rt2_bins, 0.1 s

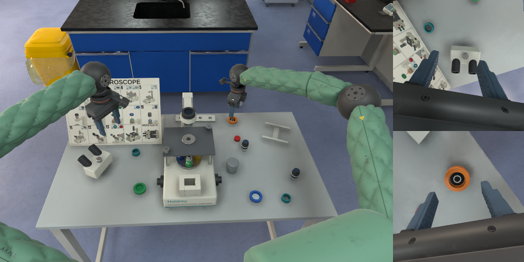R 985 -50 75, 0 -1 -100, 86 -50 0, 69. L 689 461 272, 1 0 -100, -81 59 0, 61. Camera -23 206 950, 71 -5 -71, -6 -100 2

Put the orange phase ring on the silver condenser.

0 128 128 125 128 128 128 95 128 128 128 128 128 128 114
